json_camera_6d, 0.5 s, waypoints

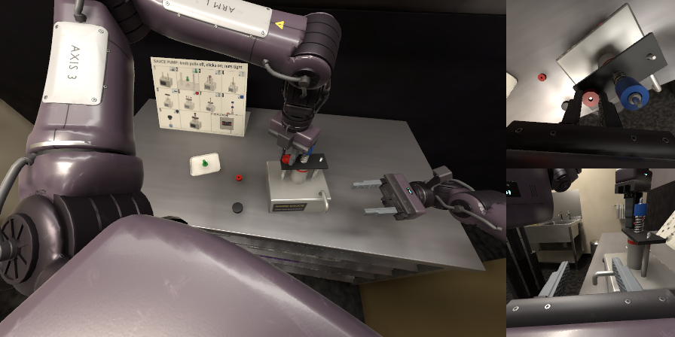R 280 77 467, -100 6 0, -5 -81 59, 64. L 95 -31 508, 0 59 81, 77 51 -37, 24. Base. Camera 605, 0 -59 -81
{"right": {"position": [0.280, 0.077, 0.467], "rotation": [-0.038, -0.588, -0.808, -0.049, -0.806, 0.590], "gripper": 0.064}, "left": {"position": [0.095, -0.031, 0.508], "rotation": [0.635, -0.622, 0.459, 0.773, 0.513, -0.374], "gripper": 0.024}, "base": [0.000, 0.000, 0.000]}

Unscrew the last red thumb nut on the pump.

{"right": {"position": [0.281, 0.077, 0.467], "rotation": [-0.038, -0.589, -0.808, -0.049, -0.806, 0.590], "gripper": 0.064}, "left": {"position": [0.096, -0.031, 0.508], "rotation": [0.948, -0.255, 0.189, 0.317, 0.765, -0.561], "gripper": 0.034}, "base": [0.000, 0.000, 0.000]}
